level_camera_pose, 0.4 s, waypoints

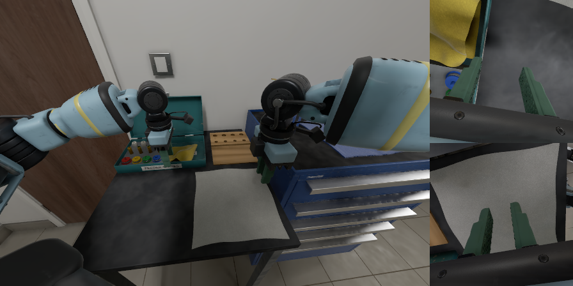R 129 290 263, 0 100 1, 10 1 -100, 24. L -159 326 371, 1 100 0, 10 0 -100, 48. Base. Head 20 36. Camera 415, 0 58 81, 100 0 0
R532573316500600501510501400024 L460582343501600500510500400048 B500500500 E500500

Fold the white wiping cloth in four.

R537592321500600501510501400048 L486590319
